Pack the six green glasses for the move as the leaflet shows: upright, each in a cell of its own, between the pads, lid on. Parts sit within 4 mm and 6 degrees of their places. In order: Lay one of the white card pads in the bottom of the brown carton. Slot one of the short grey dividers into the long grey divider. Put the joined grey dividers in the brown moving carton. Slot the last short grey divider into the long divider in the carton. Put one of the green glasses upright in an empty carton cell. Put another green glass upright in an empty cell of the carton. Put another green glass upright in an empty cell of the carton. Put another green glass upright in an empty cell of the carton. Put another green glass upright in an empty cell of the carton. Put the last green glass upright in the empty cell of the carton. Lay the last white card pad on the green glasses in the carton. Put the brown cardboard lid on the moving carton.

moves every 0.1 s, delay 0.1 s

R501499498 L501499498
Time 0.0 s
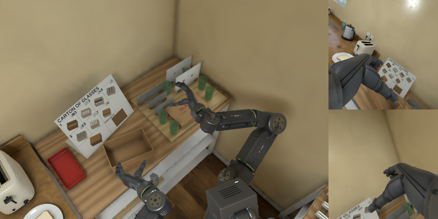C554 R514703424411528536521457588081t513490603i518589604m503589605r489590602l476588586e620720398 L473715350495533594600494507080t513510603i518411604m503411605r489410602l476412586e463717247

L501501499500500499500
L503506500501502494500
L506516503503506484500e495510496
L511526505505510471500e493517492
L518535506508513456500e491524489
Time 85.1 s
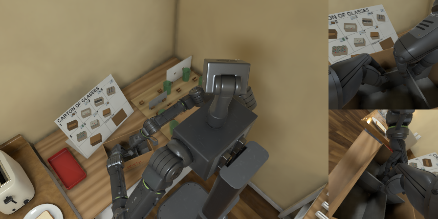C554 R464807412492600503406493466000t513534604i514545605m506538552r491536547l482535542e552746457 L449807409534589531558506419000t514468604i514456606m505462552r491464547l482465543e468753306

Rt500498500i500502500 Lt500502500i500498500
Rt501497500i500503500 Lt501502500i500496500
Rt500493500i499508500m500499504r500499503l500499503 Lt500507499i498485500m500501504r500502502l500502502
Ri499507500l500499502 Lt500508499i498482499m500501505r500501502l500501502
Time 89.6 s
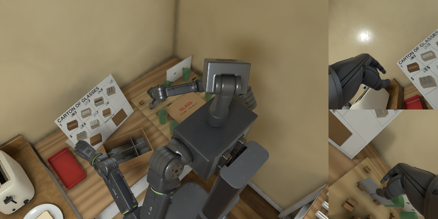C554 R489796495515597519436494577008t513525604i513554605m506536563r492534555l482533550e572739471 L408753388444571543557571458009t513476604i513445605m506463562r491466556l482467550e487757299

R506500521502509499500
R504500511
hold
hold
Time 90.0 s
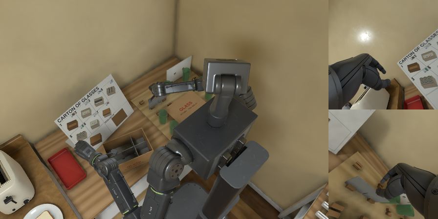C554 R491796502518596519444494583008t513525604i513554605m506536563r492534555l482533550e571738471 L408753388443570543557571458009t513476604i513445605m506463562r491466556l482467550e488757299

R501499500
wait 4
R500499499
hold
hold
hold
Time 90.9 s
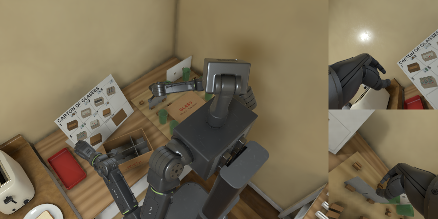C554 R491796502518596520444493583008t513525604i513554605m506536563r492534555l482533550e570738471 L408753388443570543557571458009t513476604i513445605m506463562r491466556l482467550e488757299

R501503500t500497500i500502500
R502507500500501501500
R502515500t500498500i500502500
R502520500
R502523500
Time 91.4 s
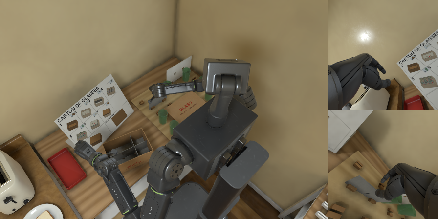C554 R491799503518597519445493583012t513522604i513556605m506536563r492534555l482533550e570739470 L408753388443570543557571458009t513476604i513445605m506463562r491466556l482467550e488757299

R502523499
R501517499
R501511499
R501505499
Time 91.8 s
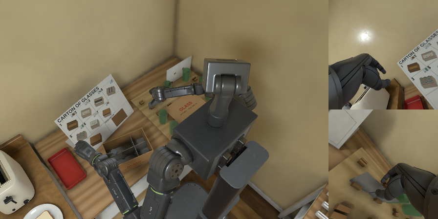C554 R491806503518596519445493583012t513522604i513556605m506536563r492534555l482533550e569742468 L408753388443570543557571458009t513476604i513445605m506463562r491466556l482467550e488757299

hold
hold
R501500500
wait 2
Rt500505500i500496500
hold
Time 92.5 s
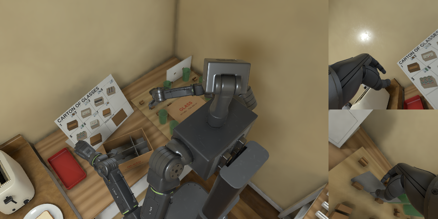C554 R491808503518596520445493583012t513522604i513556605m506536563r492534555l482533550e568743467 L408753388443570543557571458009t513476604i513445605m506463562r491466556l482467550e488757299

Rt500505500i500496500
Rt500504500i500496500
Rt500504500i500496500
Rt500504500i501496500
